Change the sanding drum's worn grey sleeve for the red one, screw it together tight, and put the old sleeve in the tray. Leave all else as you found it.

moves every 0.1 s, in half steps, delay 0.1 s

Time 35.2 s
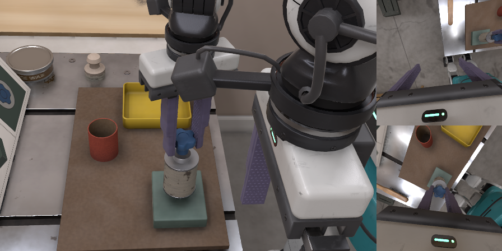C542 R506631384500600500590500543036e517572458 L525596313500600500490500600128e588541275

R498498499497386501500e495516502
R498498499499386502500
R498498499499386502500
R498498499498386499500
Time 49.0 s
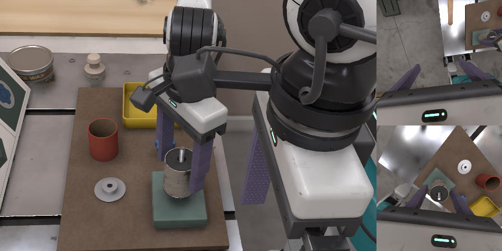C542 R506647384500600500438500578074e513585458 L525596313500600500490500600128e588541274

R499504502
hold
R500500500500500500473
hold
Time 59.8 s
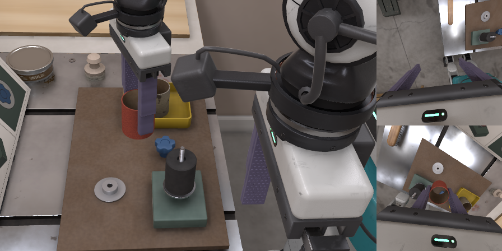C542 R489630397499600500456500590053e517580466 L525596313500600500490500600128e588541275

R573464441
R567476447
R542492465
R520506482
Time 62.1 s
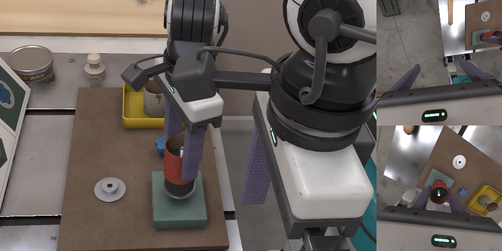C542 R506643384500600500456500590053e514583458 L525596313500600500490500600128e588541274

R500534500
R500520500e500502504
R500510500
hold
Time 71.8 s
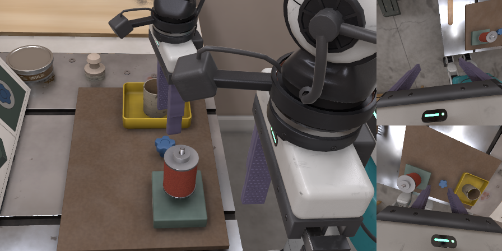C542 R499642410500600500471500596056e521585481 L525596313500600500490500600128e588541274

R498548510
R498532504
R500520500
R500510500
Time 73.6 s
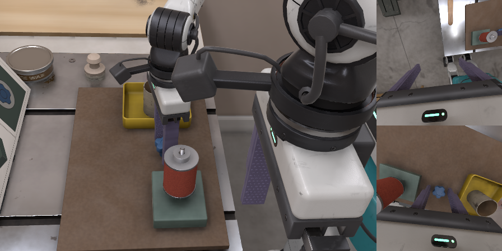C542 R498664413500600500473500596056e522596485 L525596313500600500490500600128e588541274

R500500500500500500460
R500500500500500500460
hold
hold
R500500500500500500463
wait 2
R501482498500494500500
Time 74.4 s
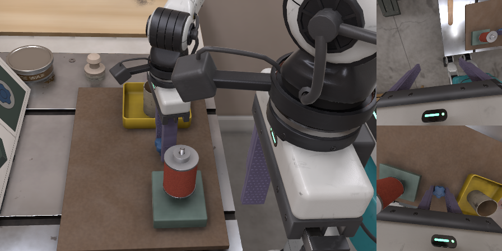C542 R498664413500600500473500596036e522596485 L525596313500600500490500600128e588541274

R502460494500484500500
R505434483500468500500e493466484
R506414468501452498500e488456471
R509408452500442500500e483456456
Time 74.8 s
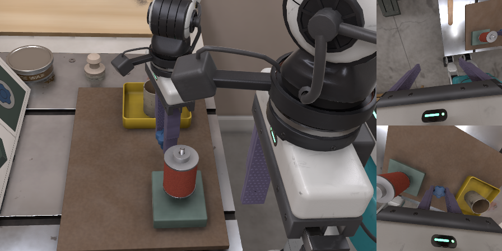C542 R499658412500600500464500593036e522592483 L525596313500600500490500600128e588541274

R513414441500438500500e480458442
R517420431500438500500e480460433
R517428425500442500500e483460426
R517440425500452500500e486468428
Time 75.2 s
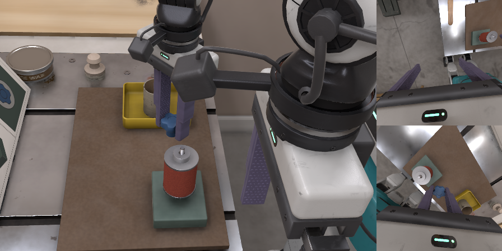C542 R502636399501600500423501564036e517582471 L525596313500600500490500600128e588541275

R514456432500464500500
R510480454499482502500
R505500478
R500506494498500499500
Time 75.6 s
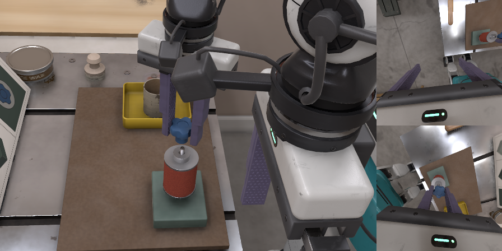C542 R505627385500600501408500540036e515577457 L525596313500600500490500600128e588541275

hold
hold
hold
hold
hold
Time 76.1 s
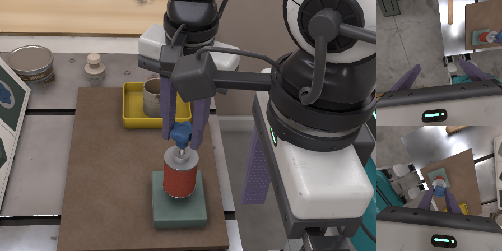C542 R505627384501600500408501540036e515577456 L525596313500600500490500600128e588541275

hold
R503504499
R503508499501500503500
R500512500
R500512500
R500514500
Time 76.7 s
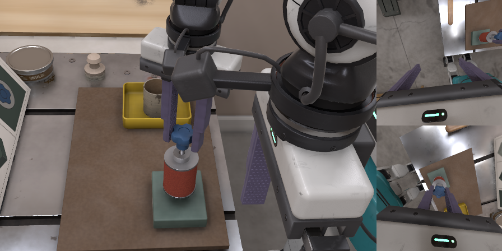C542 R506629384499600500408499540036e515578456 L525596313500600500490500600128e588541274

R500512500
R500508500
hold
hold
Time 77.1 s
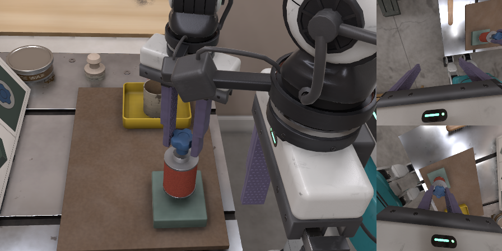C542 R506631384500600500408500540036e515579457 L525596313500600500490500600128e588541274

R500502500500538500500
R500502500500578500500
R500502500500600500500
R500502500500612500500e507478503
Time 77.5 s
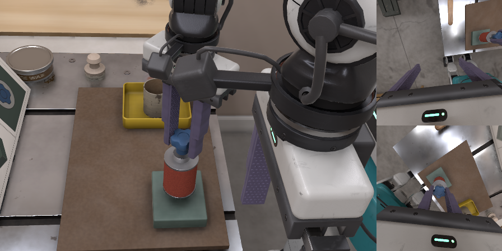C542 R506631384500600500424500565036e515578457 L525596313500600500490500600128e588541274

R500502500500616500500
R500502500500616500500
R500502500500616500500
R500502500499616502500e509474504
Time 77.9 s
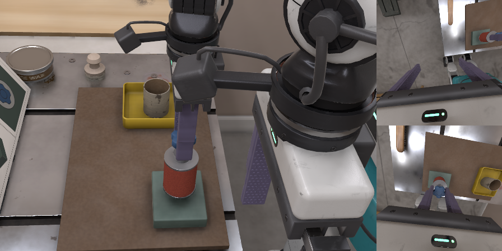C542 R506631384500600500501500600036e516574457 L525596313500600500490500600128e588541275

R500502500499616502500
R500502500500616500500
R500502500500616500500
R500502500499616502500e513472499
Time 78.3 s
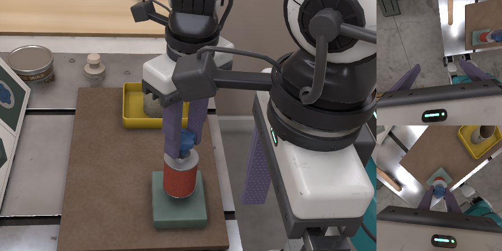C542 R506631384500600500579500561036e518569457 L525596313500600500490500600128e588541274

R500502500499616502500
R500502500500616500500
R500502500500616500500e514470497
R500502500499616502500
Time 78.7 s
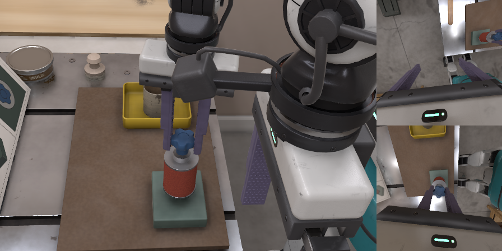C542 R506631384500600500597500477036e521563457 L525596313500600500490500600128e588541275

R500502500500616500500
R500502500500618500500
R500502500500618500500e521468491
R500502500500616500500
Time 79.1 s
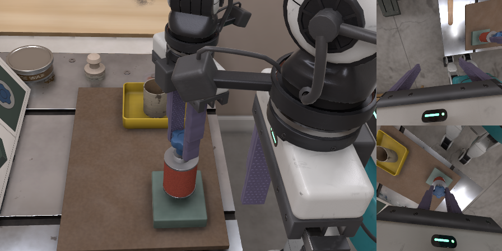C542 R506631384500600500542500409036e524557456 L525596313500600500490500600128e588541274

R500502500502616501500
R500502500500616500500
R500502500500616500500
R500502500502614501500e528464479
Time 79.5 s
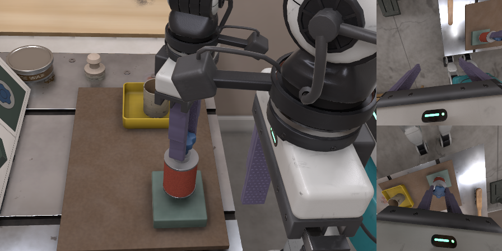C542 R506631384500600500455500411036e529550454 L525596313500600500490500600128e588541275

R500502500500604500500
R500502500500588500500
R500502500502552501500
hold
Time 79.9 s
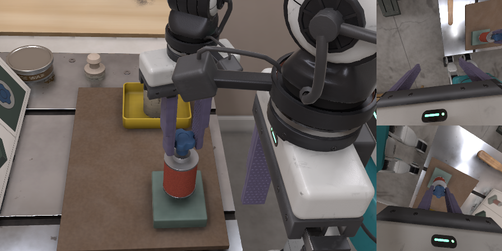C542 R506631384500600500405500469036e535543450 L525596313500600500490500600128e588541275

hold
hold
R499502502500500500514
R500502500500500500510
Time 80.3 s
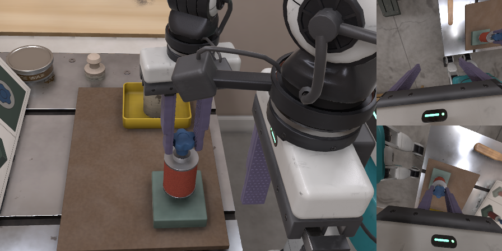C542 R506631384500600500403500477036e535543449 L525596313500600500490500600128e588541275

hold
hold
R500500500500476500500
R500498500500440500500
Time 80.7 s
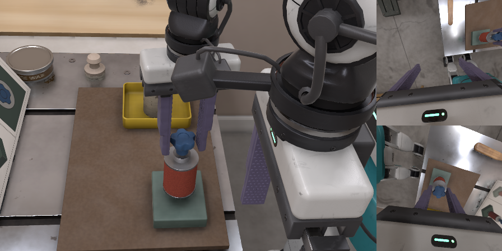C542 R506632384500600500403500474046e535543449 L525596313500600500490500600128e588541275

R498498499500410500500
R497500501500392500500
R499500502500386500500
R502498501500384500500e480526513
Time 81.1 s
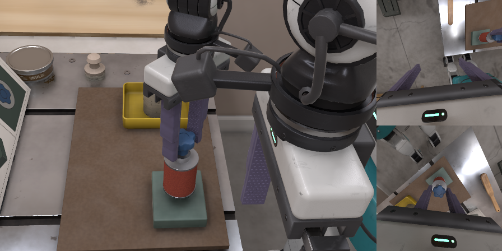C542 R506632384500600500444500417046e530548453 L525596313500600500490500600128e588541274

R500498500500384500500
R501500498500384500500
R500502500500384500500
R500502500500384500500
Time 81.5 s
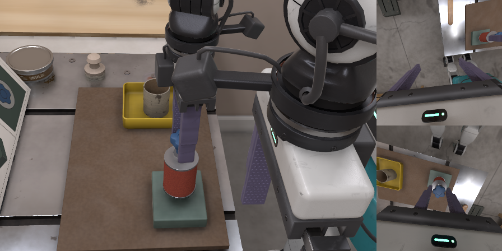C542 R506631384500600500530500405046e525555456 L525596313500600500490500600128e588541274

R500500500500386500500e487526506
R500500500500386500500
R500500500500384500500
R500500500500384500500
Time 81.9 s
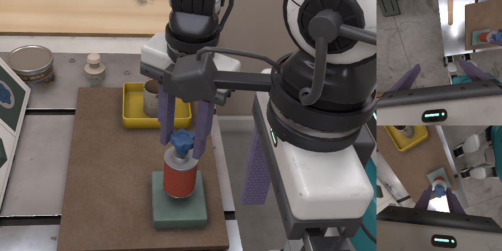C542 R506631384500600500593500463046e522562457 L525596313500600500490500600128e588541275

R500500500500384500500e489522500
R500500500502384501500
R500500500502384501500
R501502498501384498500
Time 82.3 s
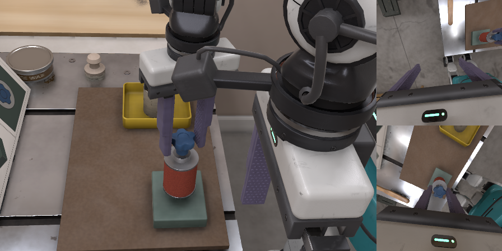C542 R506631384499600500592501540046e519567458 L525596313500600500490500600128e588541275

R500502500501384498500e492520499
R502500501500384500500
R500500500500384500500
R500500500502384501500
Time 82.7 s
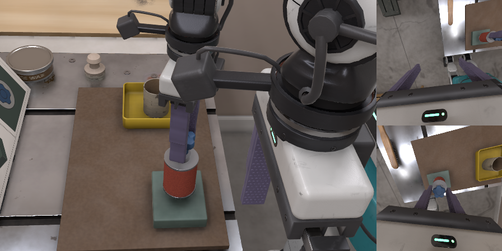C542 R506631384500600500515500599046e517573458 L525596313500600500490500600128e588541275

R500500500500384500500
R500500500500384500500e494514498
R500500500502390501500
R501500498502398501500
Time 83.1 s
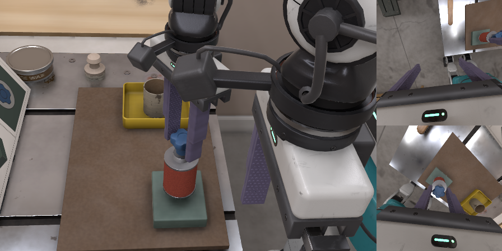C542 R505631384500600500432500574046e515577457 L525596313500600500490500600128e588541275

R500502500500426500460
R499500502500468500460
R500500500500492500460
hold
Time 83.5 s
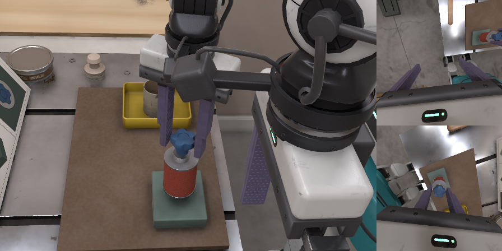C542 R506631384500600500407500538042e514580457 L525596313500600500490500600128e588541274

R500500500500502500463
hold
R500500500500522500500
R500500500500558500500
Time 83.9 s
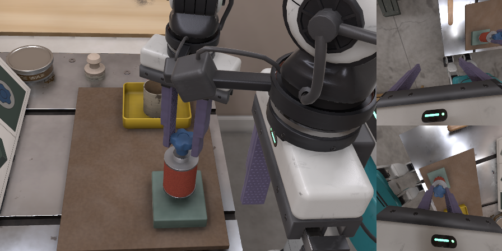C542 R506631384500600500408500540036e514580457 L525596313500600500490500600128e588541274

R500500500500590500500e506482502
R498500499500608500500
R498500499500614500500
R498500499500616500500
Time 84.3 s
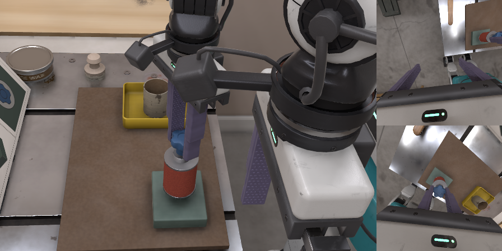C542 R506631384500600500457500590036e515577457 L525596313500600500490500600128e588541275

R498500499500616500500e509474504
R498500499499616502500
R497500501499616502500
R497500501500616500500
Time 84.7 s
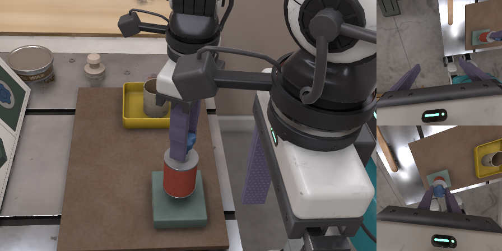C542 R506631384500600500533500594036e517572457 L525596313500600500490500600128e588541275

R499500502499616502500
R499500502499616502500e513472501
R499500502500618500500
R499500502499618502500
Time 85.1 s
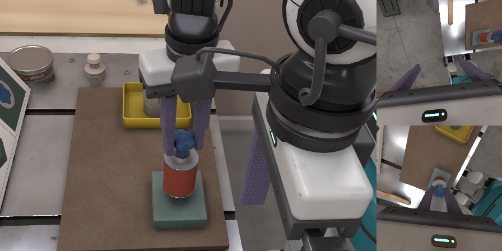C542 R506631383500600500597500522036e519567457 L525597313500600500490500600128e588541275

R499500502500616500500
R499500502500616500500e515468495
R499500502501616503500
R499500502502616501500
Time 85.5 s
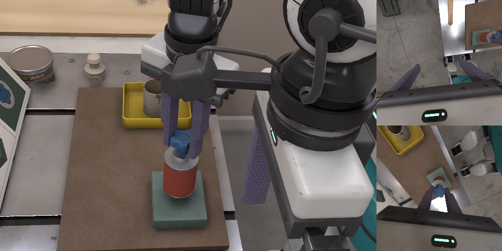C542 R506632383500600500584500446036e522561457 L525596313500600500490500600128e588541275

R499500502500616500500
R502500501502616501500e521466491
R502500501502616501500
R502500501500616500500
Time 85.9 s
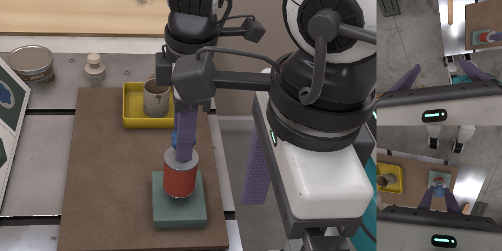C542 R506632384500600500500500400036e525555456 L525596313500600500490500600128e588541274

R500500500500616500500
R500500500502616501500e527464481
R500500500500610500500
R500500500500600500500
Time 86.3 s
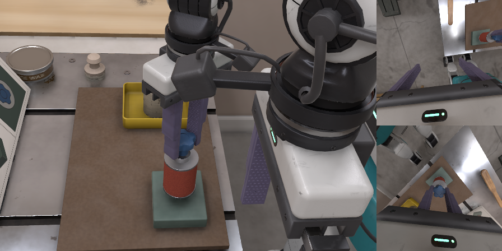C542 R506632384500600500429500430036e531548453 L525596313500600500490500600128e588541274

R500500500500574500500
R500500500500534500500
hold
hold
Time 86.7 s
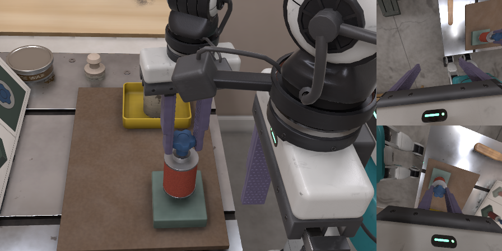C542 R506632384500600500403500476036e534543450 L525596313500600500490500600128e588541274

R500500500500500500514
R500500500500500500510
hold
hold
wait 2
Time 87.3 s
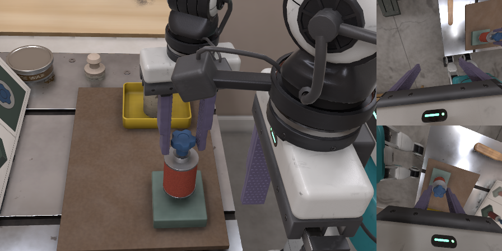C542 R506632384500600500403500477046e534543450 L525596313500600500490500600128e588541274

R500500500500494500500
R500500500500470500500
R500500500500440500500
R500502500500412500500
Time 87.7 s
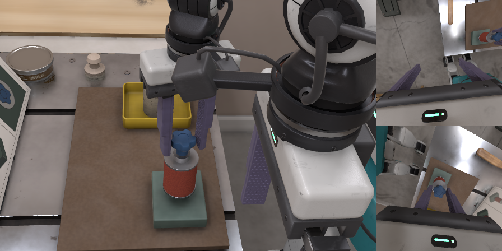C542 R506632384500600500408500461046e534544451 L525596313500600500490500600128e588541274

R500500500500394500500
R500500500502386501500e478528511
R498500499502384501500
R500500500500384500500
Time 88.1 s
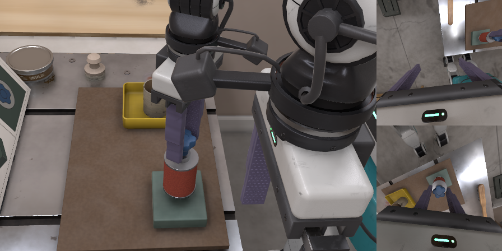C542 R506632384500600500466500406046e528551454 L525596313500600500490500600128e588541274

R499500502500384500500
R499500502500384500500e484528508
R501502498500384500500
R501500498500386500500
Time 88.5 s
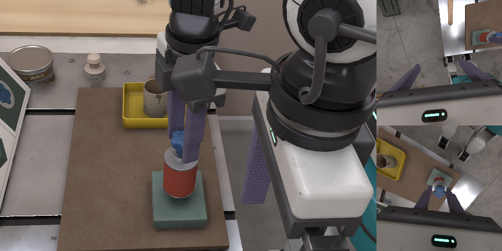C542 R506632384500600500552500415046e524558456 L525596313500600500490500600128e588541274

R500500500500386500500
R500500500500384500500e488524504
R500500500501384498500
R500500500502384501500
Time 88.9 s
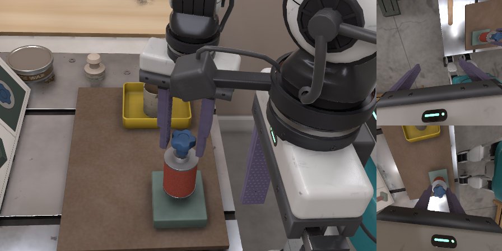C542 R506632384500600500599500487046e521564458 L525596313500600500490500600128e588541275

R500502500500384500500
R500502500500384500500e491520501
R500500500500384500500
R500500500500384500500
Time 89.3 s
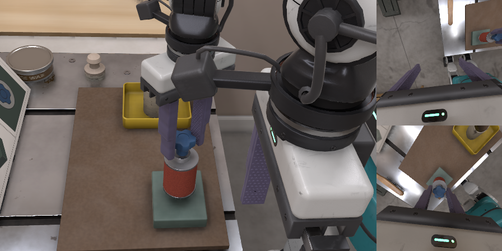C542 R506632384499600500572501570046e518570458 L525596313500600500490500600128e588541275

R500500500502384501500
R500500500502384501500
R500500500502388501500e495514496
R500500500501404498500
